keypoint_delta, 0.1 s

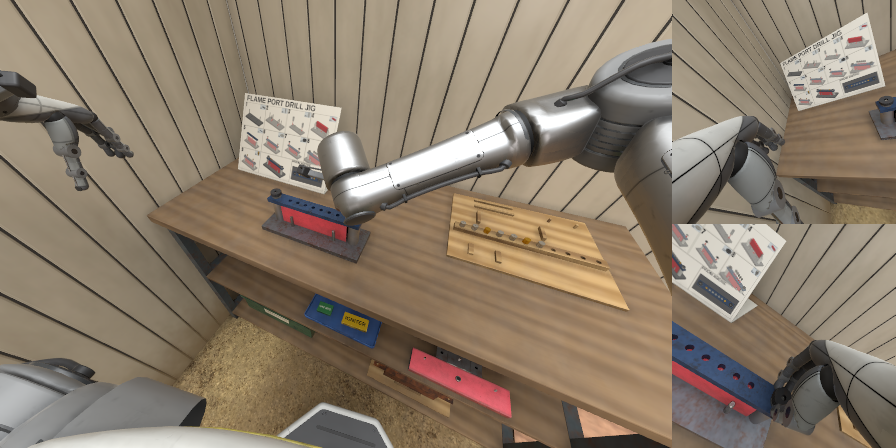R 48 388 438, 0 100 -1, 46 1 89, 21, tips 15 31 134, 26 66 135, 8 71 136, -12 47 60. L -456 227 399, 0 100 0, 12 0 -99, 104, tips 9 10 133, 25 -112 135, 6 -113 135, -11 -113 131. Base. Camera 511, 0 70 72, 100 0 0

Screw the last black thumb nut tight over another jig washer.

R501500499508500513494500487t501513496i498494498m499492497r500500500 L500500500 B500500500
